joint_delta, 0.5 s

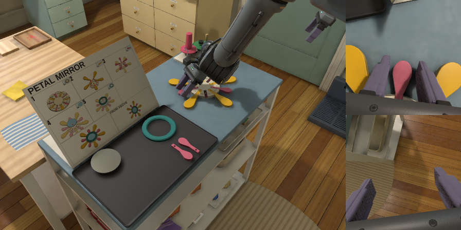R joints 5 60 -26 101 -58 -19 -131, 404 -342 136, 22 29 -93, 74 -67 -3, 94. L joints 15 19 -56 69 59 -88 -102, 407 316 20, 3 60 -80, 100 -5 0, 42. Torso joints 663. Base. Camera -431 747 813, 64 -30 -71, -42 -91 0

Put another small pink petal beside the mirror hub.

R498501500502501500501500 L507588413620540443492496 B500500500
